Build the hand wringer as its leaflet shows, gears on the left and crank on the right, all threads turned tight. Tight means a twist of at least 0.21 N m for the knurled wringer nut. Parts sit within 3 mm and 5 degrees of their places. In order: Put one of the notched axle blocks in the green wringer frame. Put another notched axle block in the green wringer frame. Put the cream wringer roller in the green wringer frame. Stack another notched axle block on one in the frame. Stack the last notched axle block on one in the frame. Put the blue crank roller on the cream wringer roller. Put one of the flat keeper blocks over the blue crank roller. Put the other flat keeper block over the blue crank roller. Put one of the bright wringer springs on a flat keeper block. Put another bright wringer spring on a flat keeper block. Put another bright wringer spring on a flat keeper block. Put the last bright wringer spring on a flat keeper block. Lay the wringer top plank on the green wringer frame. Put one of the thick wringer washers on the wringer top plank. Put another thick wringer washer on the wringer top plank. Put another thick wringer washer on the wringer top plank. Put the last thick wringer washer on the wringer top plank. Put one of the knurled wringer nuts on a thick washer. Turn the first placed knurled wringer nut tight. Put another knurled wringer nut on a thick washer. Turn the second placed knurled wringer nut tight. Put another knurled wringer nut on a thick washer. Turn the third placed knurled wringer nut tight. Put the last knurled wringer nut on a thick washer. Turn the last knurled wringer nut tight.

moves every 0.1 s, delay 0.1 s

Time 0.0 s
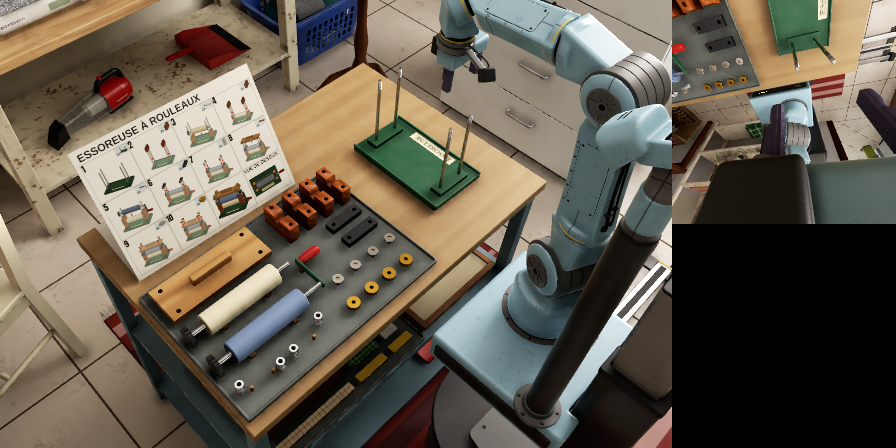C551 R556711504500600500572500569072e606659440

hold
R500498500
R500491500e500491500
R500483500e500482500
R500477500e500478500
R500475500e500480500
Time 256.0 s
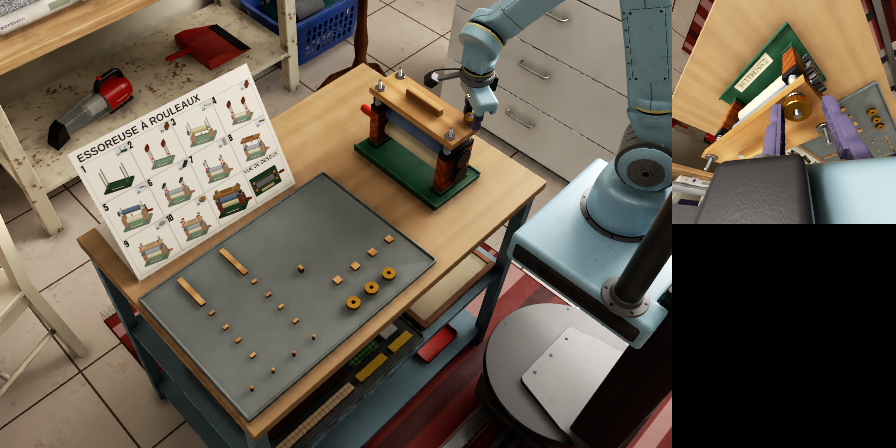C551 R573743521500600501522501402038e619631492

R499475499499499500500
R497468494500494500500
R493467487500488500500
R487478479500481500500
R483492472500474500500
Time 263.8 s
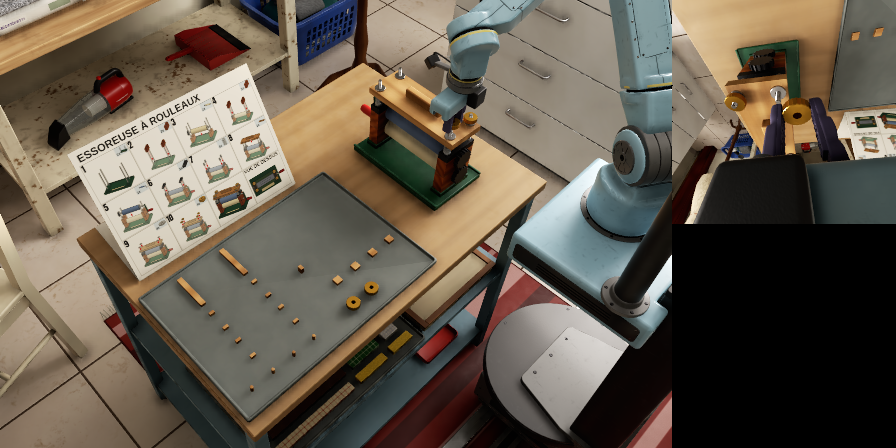C551 R563731503500600500437500422026e630647536

R504511508500489499500
R501509503500496500500
R500505501
hold
hold
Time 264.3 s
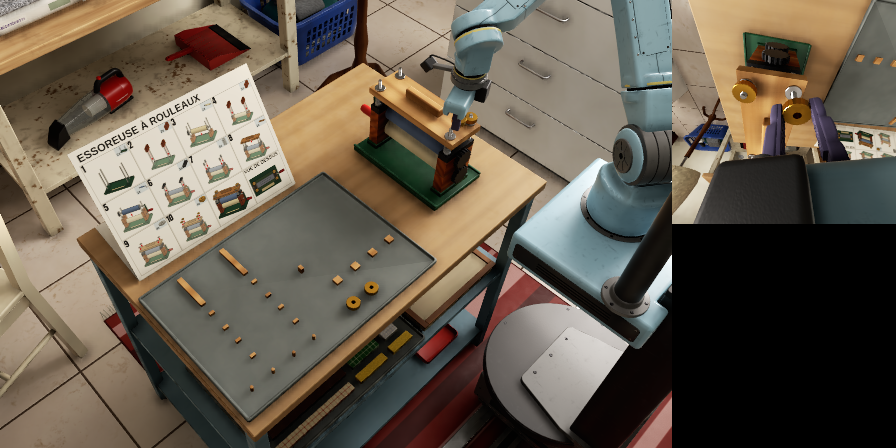C551 R565734508500600500456500410026e632650540

hold
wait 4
R494505503
R489509506
R491509505500499500500
R498506502
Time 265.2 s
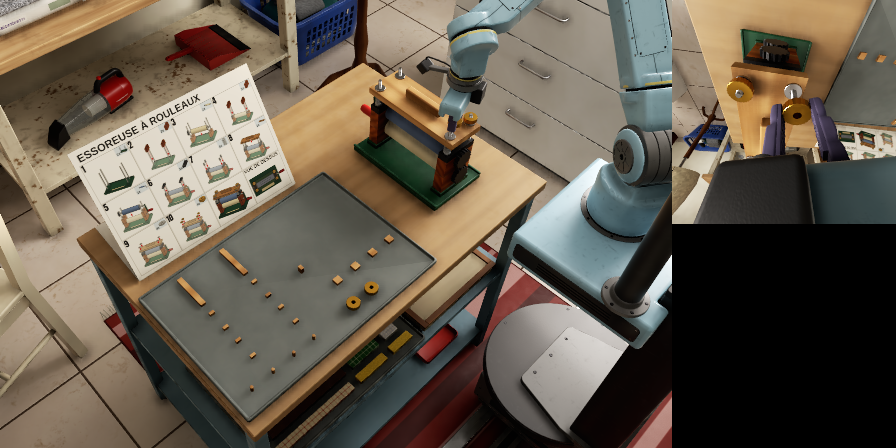C551 R563737509500600500455500410026e629651541

R501505499
R501504499
R500504499
R500506500
R500510500
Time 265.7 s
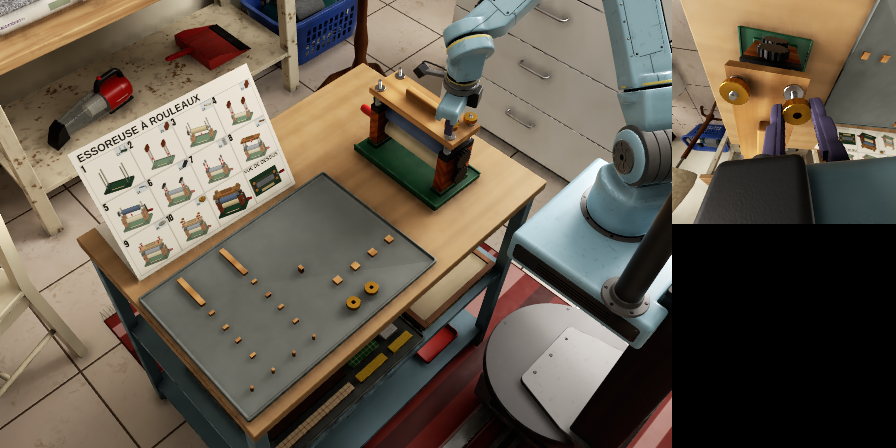C551 R563739509500600500456500410026e628652542

R500510500500502500500
R501507499500512500500
R502502497500525500500
R503501496500537500500e500484481
R503501495500546500500e500481476
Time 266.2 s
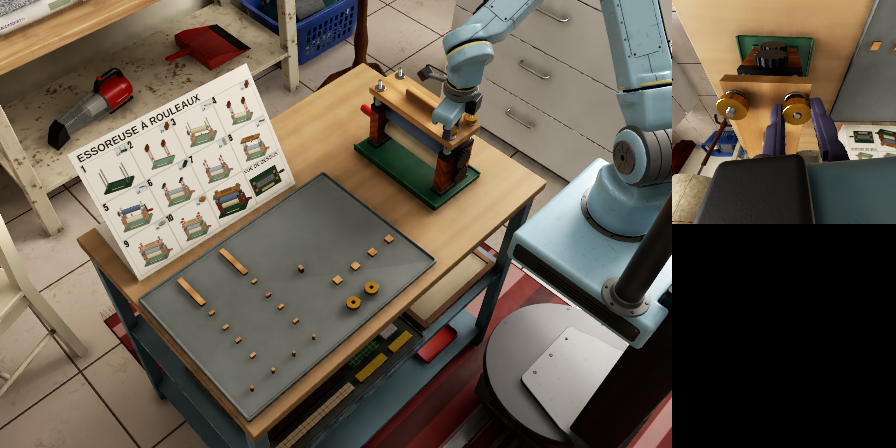C551 R563743509500600500440500420026e626652541

R503501494500550500500e499484478
R502501493500550500500e496481472
R501501493500552500500e493475458
R499501493500554500500e492478459
R498501493500555500500e492487469
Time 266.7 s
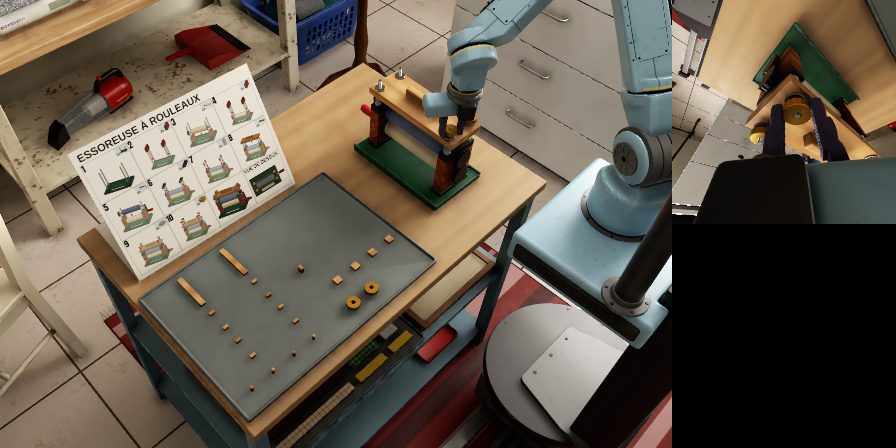C551 R564743507500600500400500500026e625641525

R497501493500555500500e492491476
R496501494500556499500e492493479
R495501495500555499500e491495481
R494501496500555500500e491496482
R494501497500555500500e491497484
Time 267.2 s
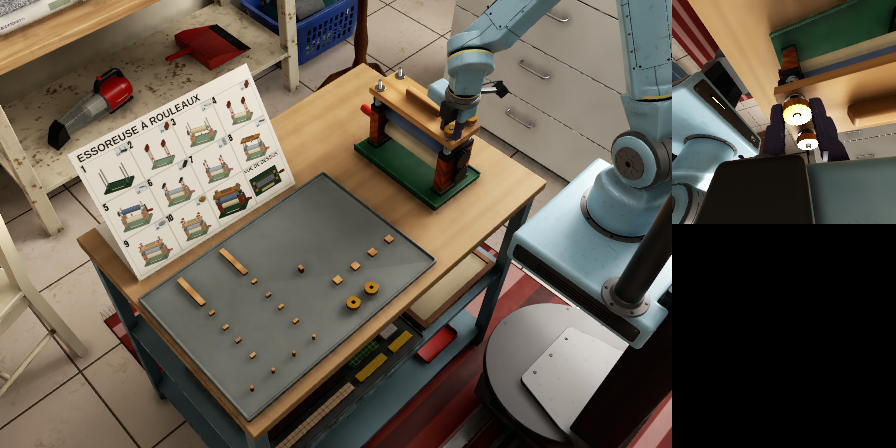C551 R563743504500600500449500586026e621636512

R493501498500556499500e491498486
R493500500500556500500
R493500501500558500500
R494500503500558500500
R495500504500559500500
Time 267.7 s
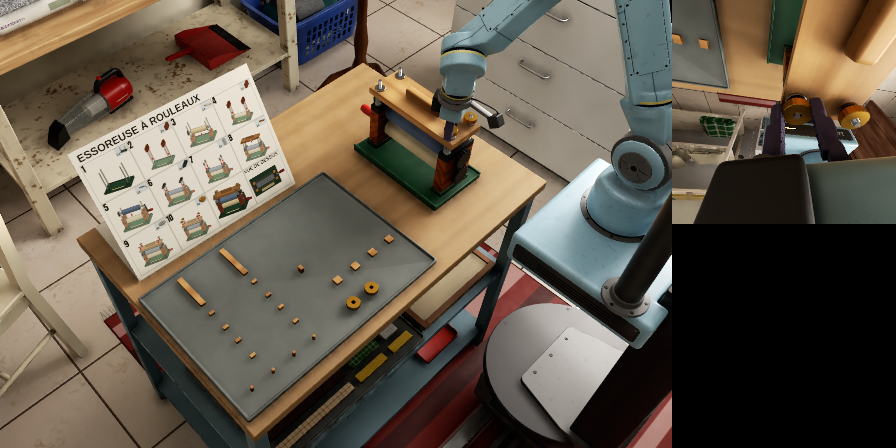C551 R560743504500600500550500587026e617634503

R496500505500559500500
R497500505500557500500
R499500505500558500500
R500500505500557500500
R502500505500558500500e498499493
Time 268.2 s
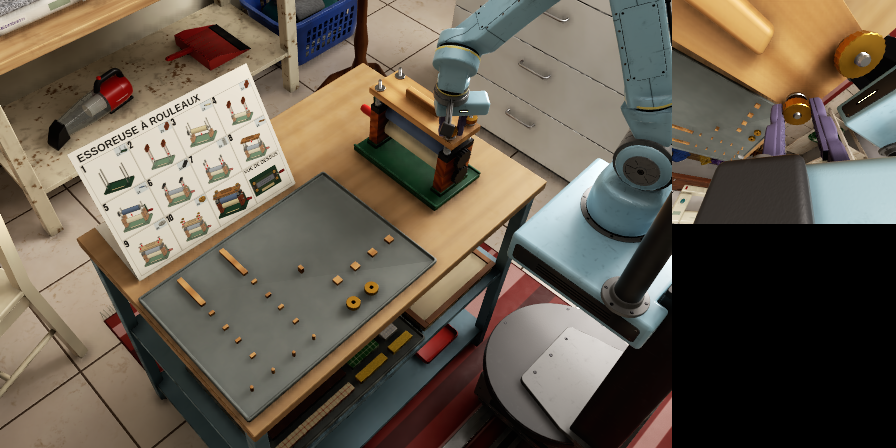C551 R558743507500600500600500494026e614634497

R503500504500558500500e499499494
R504500504500558500500
R504500502500553500500
R503500501500534500500
hold
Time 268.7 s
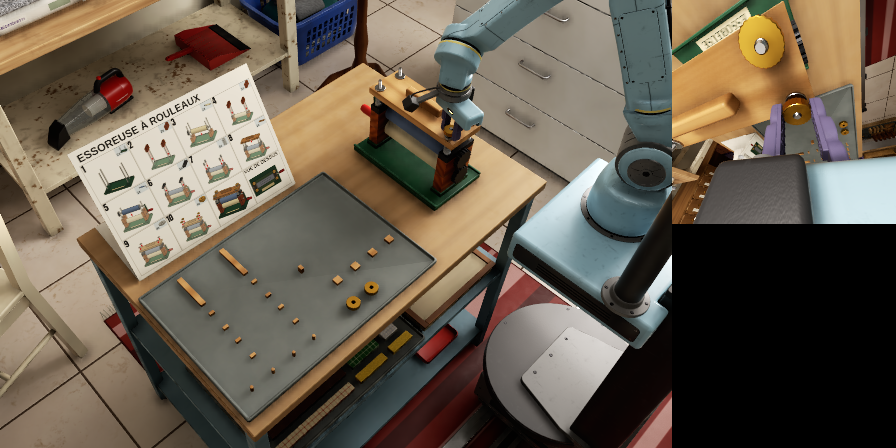C551 R560743510501600500542500409026e613633492

hold
hold
R499500499500500500510
hold
hold
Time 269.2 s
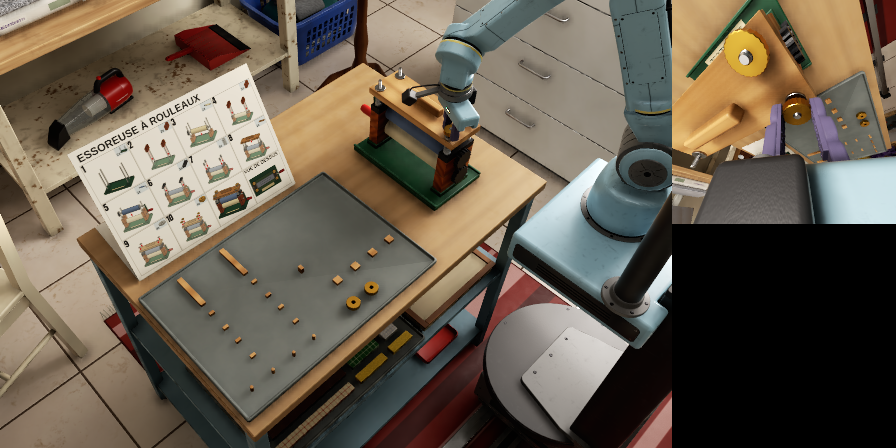C551 R560743510500600500532500405029e613633492

hold
R500500500500497500500
R499500502500492500500
R496499502500478500500
R494500499499459500500
